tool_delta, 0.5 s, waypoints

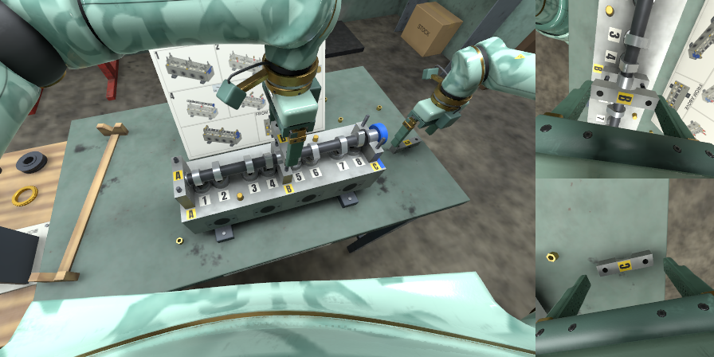R 406 467 395, 0 100 0, 93 0 36, 108. L 28 312 258, 0 100 0, -27 0 96, 89. Base. Head -3 61. Camera 521, 0 87 49, 100 0 0

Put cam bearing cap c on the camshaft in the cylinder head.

R501499531500499499500 L500500500500500500490 B500500500
